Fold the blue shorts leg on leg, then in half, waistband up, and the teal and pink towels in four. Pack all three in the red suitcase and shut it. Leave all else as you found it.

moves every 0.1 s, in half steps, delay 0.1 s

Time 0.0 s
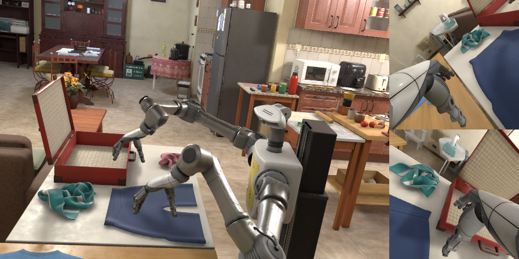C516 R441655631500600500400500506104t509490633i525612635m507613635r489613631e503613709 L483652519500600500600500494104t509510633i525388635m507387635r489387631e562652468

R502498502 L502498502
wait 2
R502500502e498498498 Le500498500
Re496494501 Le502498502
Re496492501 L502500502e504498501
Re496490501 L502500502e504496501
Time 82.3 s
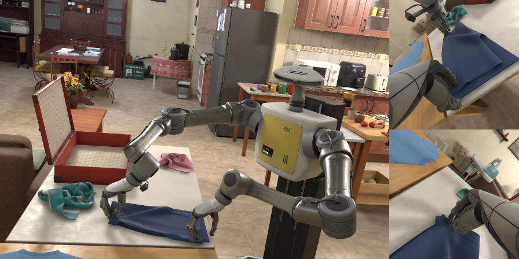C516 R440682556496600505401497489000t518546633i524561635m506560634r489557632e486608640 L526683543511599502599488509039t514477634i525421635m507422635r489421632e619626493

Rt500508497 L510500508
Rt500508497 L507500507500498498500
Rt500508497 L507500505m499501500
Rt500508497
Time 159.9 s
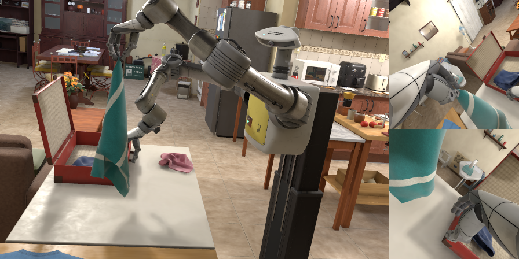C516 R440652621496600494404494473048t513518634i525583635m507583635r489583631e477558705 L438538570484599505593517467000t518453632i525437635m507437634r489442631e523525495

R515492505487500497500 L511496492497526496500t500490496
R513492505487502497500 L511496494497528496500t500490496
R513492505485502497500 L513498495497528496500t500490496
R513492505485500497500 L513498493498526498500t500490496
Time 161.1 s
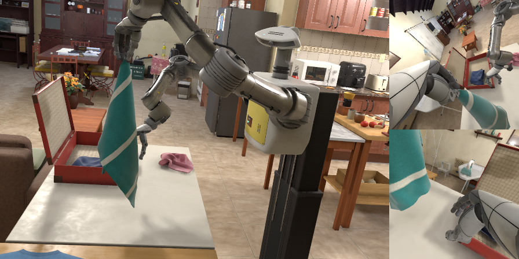C516 R448648623503594465403494476048t513518634i525583635m507583635r489583631e487560721 L444537566492600505557509419000t518453632i525437635m507438634r489442631e522530493

R513492503487502497500 L513498493497526496500t500490496
R513494505487500497500 L513498493497526496500t500490496
R513492505487500497500 L511496494496526499500t500490496
R515492503487502497500 L511496494496528499500t500490496
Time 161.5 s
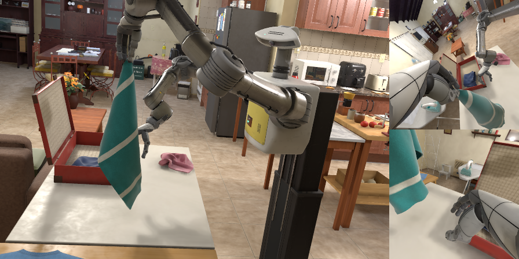C516 R450646624505590456403494477048t513518634i525583635m507583635r489583631e490561726 L446537564495600505540506409000t518453632i525437635m507438634r489442631e520531495

R513492503485502497500 L513496493497528496500t500490496
R513494505485500497500 L513498493497526496500t500490496
R515494505487500497500 L511498494497526496500t500490496
R515492505487502498500 L511496494497528496500t500490496
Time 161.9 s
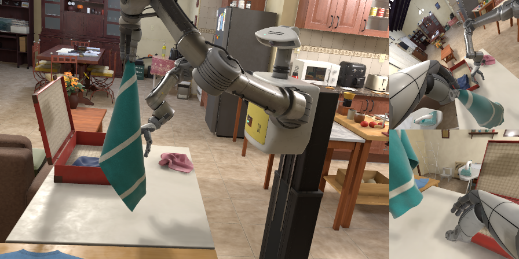C516 R453645624507585447403494478048t513518634i525583635m507583635r489583631e493563730 L448537563498600503521503402000t518453632i525437635m507438634r489442631e517531499

R513492503487502498500 L513496493495528497500t500490496
R513494503487500497500 L513498495496524499500t500490496
R513494503489500496500 L511498494498520498500t500490496
R511496502491500498500 L509498494498518498500t500490496
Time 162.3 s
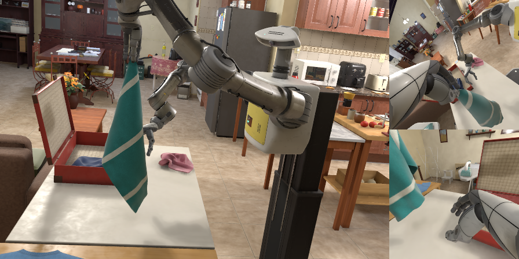C516 R455644625508579440402495480048t513518634i525583635m507583635r489583631e497565734 L450537562499600501502501400000t518453632i525437635m507438634r489442631e514531503

R508496498494500499500 L507498496498514498500t500490496
R506498499496500499500 L505498497t500490496
Lt500490496
Lt500490496
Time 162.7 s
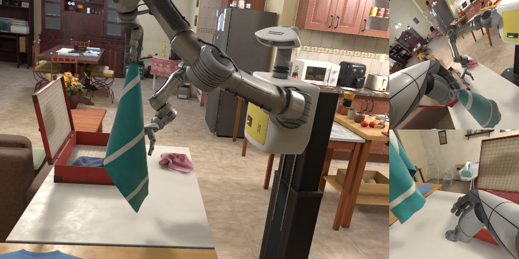C516 R456643625509577436402495480048t513518634i525583635m507583635r489583631e499566736 L450537561500600500494500400000t518453632i525437635m507438634r489442631e513531505

Lt500490496
Lt500490496
Lt500490496
Lt500490496
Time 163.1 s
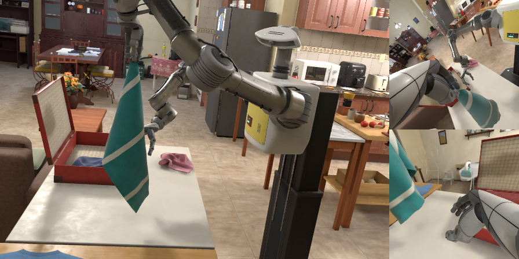C516 R456643625509577436402495480048t513518634i525583635m507583635r489583631e499566736 L450537561500600500494500400000t518453632i525437635m507438634r489442631e513531505

Lt500490496
L504498499500502500500t500490496
Lt500490496
Lt500490496
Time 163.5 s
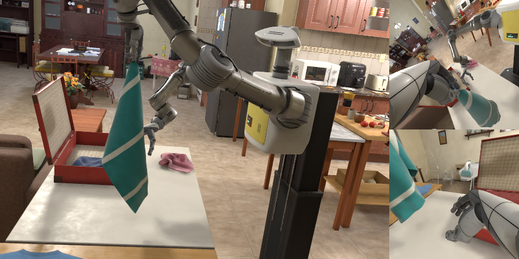C516 R456643625509577436402495480048t513518634i525583635m507583635r489583631e499566736 L450537561501600500493500400000t518453632i525437635m507438634r489442631e513531506

Lt500490496
Lt500490496
Lt500490496
Lt500490496
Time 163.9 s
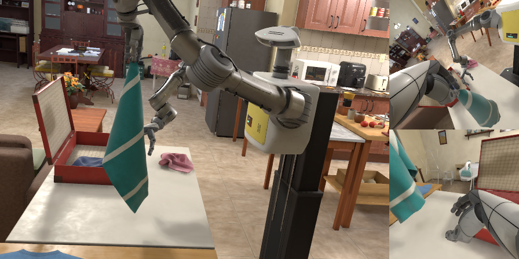C516 R456643625509577436402495480048t513518634i525583635m507583635r489583631e499566736 L450537561501600500493500400000t518453632i525437635m507438634r489442631e512531506

L505498495t500490496
Lt500490496
Lt500490496
Lt500490496
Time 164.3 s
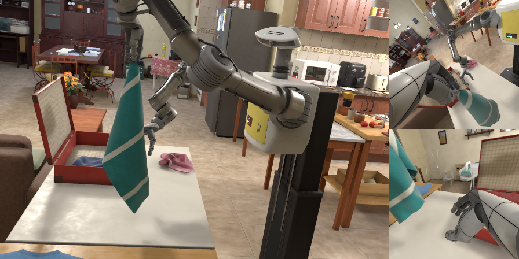C516 R456643625509577436402495480048t513518634i525583635m507583635r489583631e499566736 L451537561501600500493500400000t518453632i525437635m507438634r489442631e513531505

Lt500490496
Lt500490496
Lt500490496
Lt500490496
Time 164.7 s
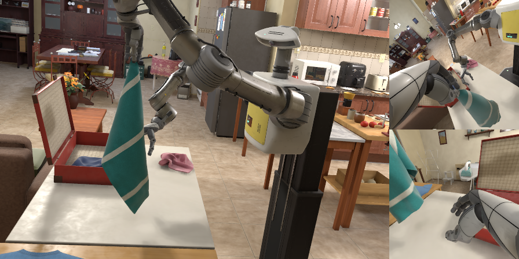C516 R456643625509577436402495480048t513518634i525583635m507583635r489583631e499566736 L451537561501600500493500400000t518453632i525437635m507438634r489442631e513531505

Lt500490496
Lt500490496
Lt500490496
Lt500490496
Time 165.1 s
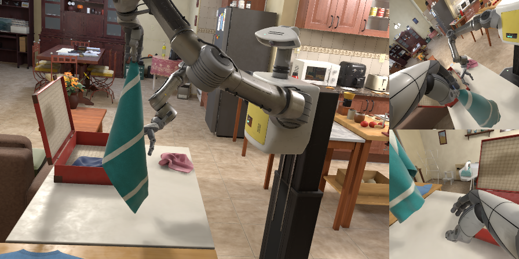C516 R456643625509577436402495480048t513518634i525583635m507583635r489583631e499566736 L451537561501600500493500400000t518453632i525437635m507438634r489442631e513531505

Lt500490496
Lt500490496
Lt500490496
Lt500490496
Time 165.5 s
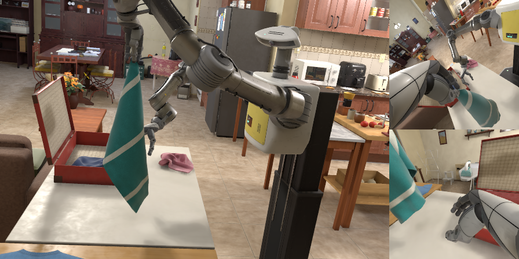C516 R456643625509577436402495480048t513518634i525583635m507583635r489583631e499566736 L451537561501600500493500400000t518453632i525437635m507438634r489442631e513531505

Lt500490496
Lt500490496
Lt500490496
Lt500490496
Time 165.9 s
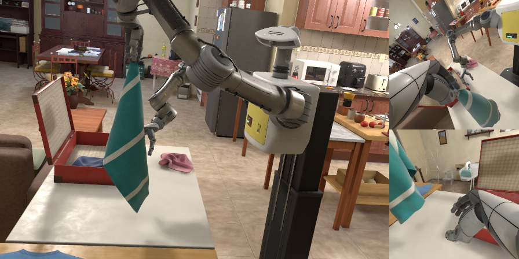C516 R456643625509577436402495480048t513518634i525583635m507583635r489583631e499566736 L451537561501600500493500400000t518453632i525437635m507438634r489442631e513531505

Lt500490496
Lt500490496
Lt500490496
R502498502 L506498501t500490496
R502496512502502502500 L507498513500498500500t500490496
R501494524507502503500 L508500529t500490496e496496511
